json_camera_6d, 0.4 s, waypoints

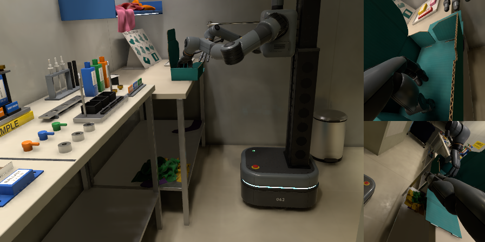R 185 -398 2144, 2 97 25, -32 24 -92, 28, tips 58 103 74, 33 142 96, 6 153 101, -22 145 97. L 31 -278 1882, 5 94 32, 46 26 -85, 42, tips 16 -18 124, 26 -76 125, 6 -76 125, -15 -76 121. Base. Camera 1187, -5 -94 -33
{"right": {"position": [0.185, -0.398, 2.144], "rotation": [0.947, 0.064, -0.315, -0.321, 0.242, -0.916], "gripper": 0.028, "thumb": [0.058, 0.103, 0.074], "index": [0.033, 0.142, 0.096], "middle": [0.006, 0.153, 0.101], "ring": [-0.022, 0.145, 0.097]}, "left": {"position": [0.031, -0.278, 1.882], "rotation": [0.885, -0.194, 0.423, 0.463, 0.264, -0.847], "gripper": 0.042, "thumb": [0.016, -0.018, 0.124], "index": [0.026, -0.076, 0.125], "middle": [0.006, -0.076, 0.125], "ring": [-0.015, -0.076, 0.121]}, "base": [0.000, 0.000, 0.000]}

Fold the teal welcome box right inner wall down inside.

{"right": {"position": [0.245, -0.323, 2.164], "rotation": [0.906, 0.089, -0.415, -0.409, -0.071, -0.910], "gripper": 0.028, "thumb": [0.058, 0.103, 0.074], "index": [0.033, 0.142, 0.097], "middle": [0.006, 0.154, 0.101], "ring": [-0.022, 0.145, 0.097]}, "left": {"position": [0.033, -0.264, 1.884], "rotation": [0.884, -0.194, 0.425, 0.462, 0.230, -0.857], "gripper": 0.044, "thumb": [0.017, -0.018, 0.124], "index": [0.027, -0.082, 0.126], "middle": [0.006, -0.076, 0.125], "ring": [-0.015, -0.077, 0.121]}, "base": [0.000, 0.000, 0.000]}
